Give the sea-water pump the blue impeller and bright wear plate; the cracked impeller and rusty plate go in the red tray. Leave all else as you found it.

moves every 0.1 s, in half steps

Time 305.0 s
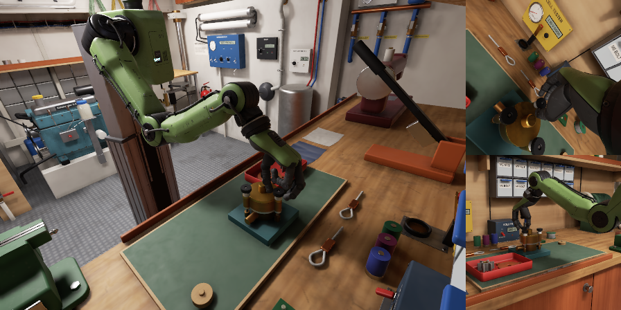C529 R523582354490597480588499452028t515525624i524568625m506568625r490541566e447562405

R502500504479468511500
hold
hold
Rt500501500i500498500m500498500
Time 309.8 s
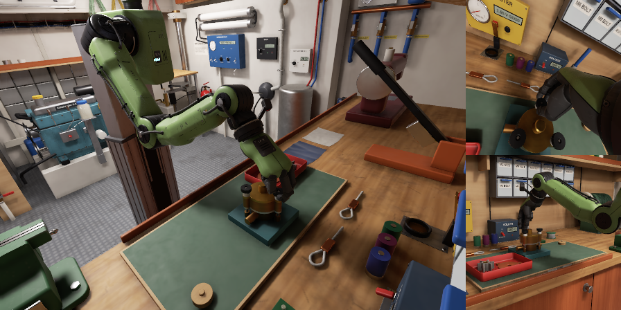C529 R523583353513599507549500413015t514529623i526558625m507560624r490543555e444563403

hold
hold
R501500501500500500500t516534484i494481491
hold
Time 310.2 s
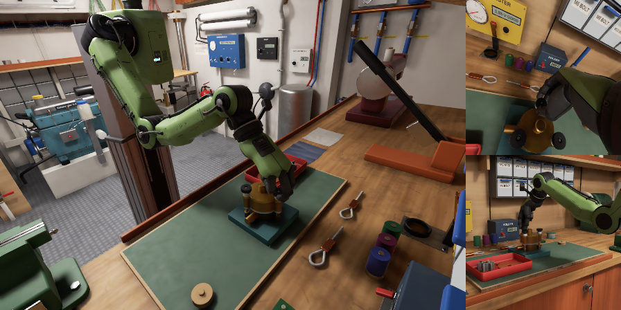C529 R523583353514599507549500413015t514529624i525559625m507559624r490543555e443563403

hold
hold
Rt513533486i497481492m498485494
Rt498514496i499491497m499493498
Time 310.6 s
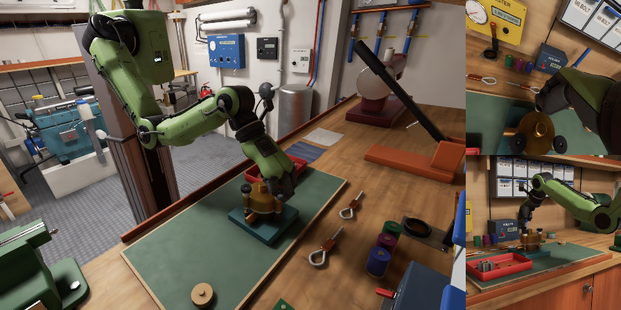C529 R524583352514599507549499413000t531551616i523554624m506554623r490543555e444563403

Rt491477508i501505501m501504501
Rt490477507i500507501m501506501
Rt490476507i500507501m501506501
Rt490480505i500506501m500505500
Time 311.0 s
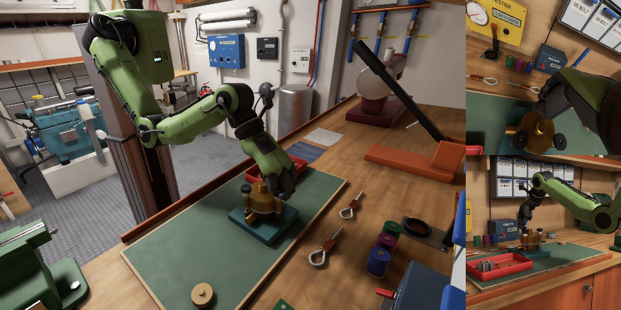C529 R523582354514599507548500412018t523530623i523562625m508563625r490543555e444563403

Rt489487502i500507500m500506500r500499503
Rt493496501i500505500m499505500r500497506
Rt497500501m499504501r500497507
R503496503495488506500t499502501m499501501r500499506
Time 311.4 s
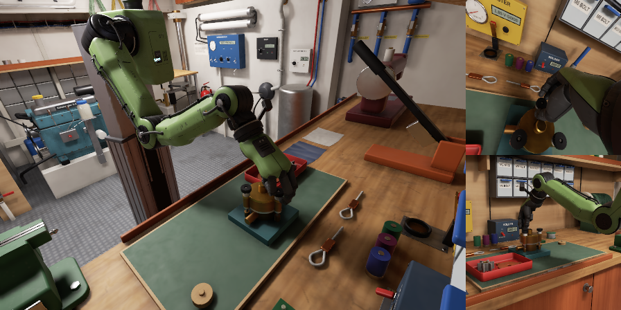C529 R523583353513599507549500413030t515523624i523568625m507569625r490540562e443563403

R503496503490472517500t500502500r500500504
R504498501483458525500r500500503
R504500504479450527500
R505502507476448524500
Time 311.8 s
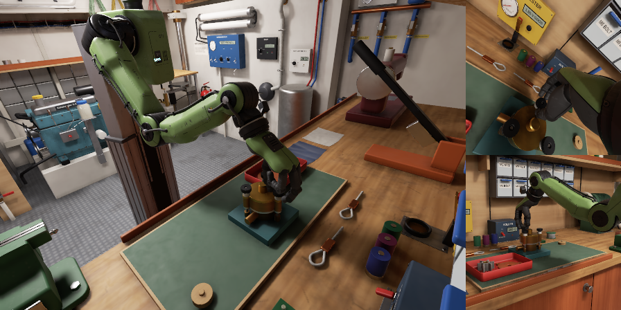C529 R523582353496600495573500432028t515525624i523568625m506568625r490540566e446561403

R505500507473448521500
R502500507473450518500
R502500507471452517500
R502502507478464510500
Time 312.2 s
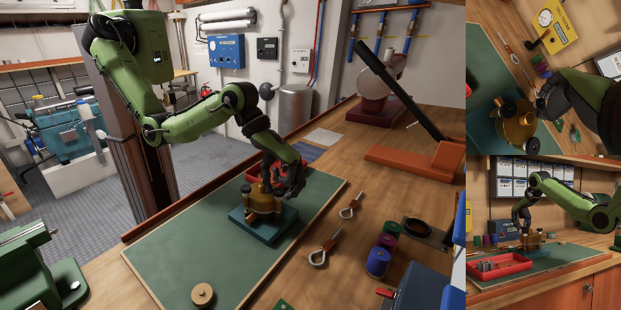C529 R523582354489595472592500462028t515525624i523568625m506568625r490540566e446563405

hold
R499500501497496500500
hold
Rm500499500
Rt500505500i500496500m500495500
